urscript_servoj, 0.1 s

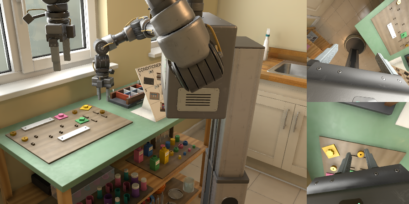R joints 77 71 -101 88 -66 -3 32, 424 -571 86, 0 0 -100, -96 27 0, 38. L joints 150 -3 -135 104 -29 49 -160, 456 34 451, 0 0 -100, 0 -100 0, 110. Torso joints 870. Base. Camera 195 936 693, -3 -92 -38, -100 2 2
servoj([1.3470, 1.2479, -1.7701, 1.5336, -1.1579, -0.0533, 0.5527]) # right
rq_move(166) # right
servoj([2.6223, -0.0521, -2.3490, 1.8130, -0.5093, 0.8489, -2.8011]) # left
rq_move(0) # left
set_torso([0.870])
set_base([0.000, 0.000, 0.0000])

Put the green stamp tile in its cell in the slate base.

servoj([1.3477, 1.1193, -1.7516, 1.5283, -1.1867, -0.0781, 0.5689]) # right
servoj([2.6217, -0.0512, -2.3494, 1.8133, -0.5090, 0.8485, -2.8016]) # left
set_base([0.000, 0.000, -0.0002])
